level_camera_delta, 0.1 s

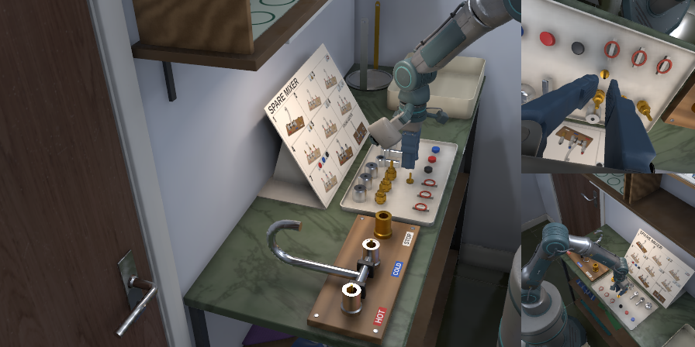R 313 856 1312, 0 100 -1, -41 -1 -91, 17. Base. Camera 924, -4 55 84, 100 8 0

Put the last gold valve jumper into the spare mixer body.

R502503504501500500500 B500500500
